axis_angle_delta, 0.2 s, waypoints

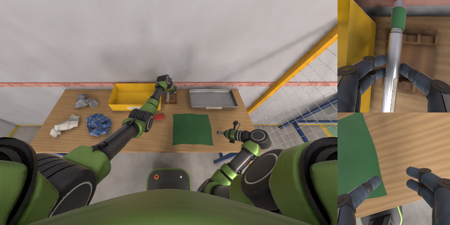R 375 -372 101, 37 -4 -93, -24 -97 -5, 42, tips 0 -30 146, 12 29 147, -12 28 147. L 767 5 68, 36 19 -91, 0 -98 -20, 17, tips 0 16 143, 12 -19 146, -12 -17 146. Base. Head 0 58. Camera 104 -1 822, 53 0 -85, 0 -100 0

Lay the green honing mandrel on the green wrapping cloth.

right position: 0.0 0.0 0.0; gripper: 4.2; thumb: 0.0 0.0 0.0; index: 0.0 0.0 0.0; middle: 0.0 0.0 0.0
left position: -0.2 -0.2 1.3; rotation: 0.95 -0.05 0.32 0.1; gripper: 0.3; thumb: 0.0 -2.6 -1.3; index: 0.0 2.5 -1.1; middle: 0.0 2.3 -1.0
